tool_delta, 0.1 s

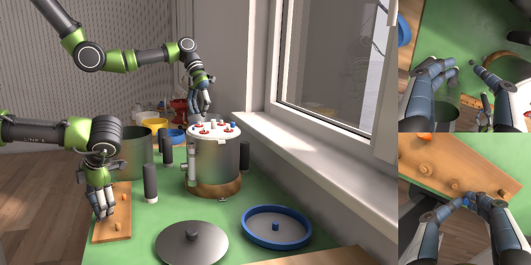R -262 421 665, 0 100 0, 73 0 -68, 6, tips 0 -12 144, 12 10 146, -12 12 146. L -3 249 1080, 0 100 0, 61 0 -79, 33, tips 0 25 146, 12 -25 146, -12 -25 147. Base. Camera 452, 0 29 96, 100 1 0

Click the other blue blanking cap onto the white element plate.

R518491464500500500494t500505498i500495498m500496498 L500500500500500500499t500500500m500501500 B500500500
